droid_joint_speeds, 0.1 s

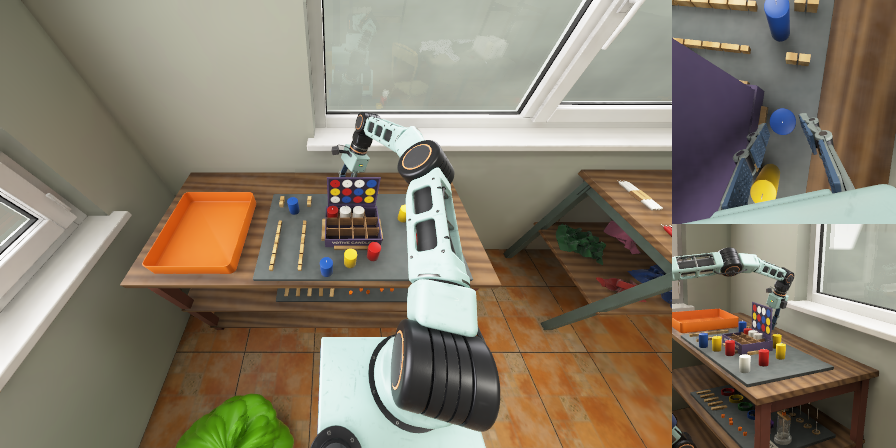R joints 13 78 49 42 -32 77 -99, 683 108 94, -12 29 -95, 92 39 0, 55. Torso joints 346. Base. Head 0 52. Camera -4 135 736, 62 0 -78, 0 -100 0

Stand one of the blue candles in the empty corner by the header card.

[0.03, 0.08, 0.20, -0.03, -0.21, 0.04, 0.06, 0.72, -0.009, 0.000, 0.000, 0.00, 0.00, 0.00]
